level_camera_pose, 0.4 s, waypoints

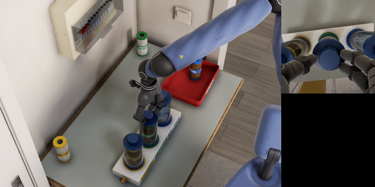R 11 1385 1029, -1 100 1, 63 0 77, 46, tips 0 -35 176, 15 34 178, -15 33 178. Camera 2472, -1 77 63, 100 1 0
R503846507499600501563500577046t500500500i500500500m500500500

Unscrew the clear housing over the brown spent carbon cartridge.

R502846507499600501600500509047m500501500
